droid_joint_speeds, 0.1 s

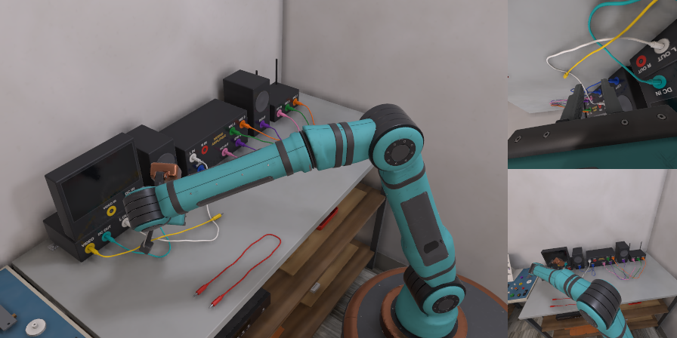R joints -44 18 88 -41 88 114, 682 406 111, 32 -60 -74, 89 46 1, 30. Camera -19 1035 955, 45 -66 -60, -83 -56 -2

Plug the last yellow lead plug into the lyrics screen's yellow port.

[0.01, -0.09, 0.12, 0.00, -0.03, 0.02, 0.73]
